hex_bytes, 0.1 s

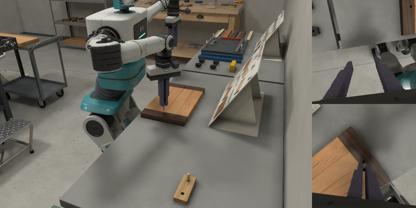R 25 524 979, 0 100 0, -93 0 -37, 7. L 91 423 1474, 0 100 0, -40 0 -92, 54. Base. Camera 602, -1 48 88, 100 2 0

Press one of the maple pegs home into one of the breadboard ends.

80D7FE80E800800800FF0800800800800800800931800800800
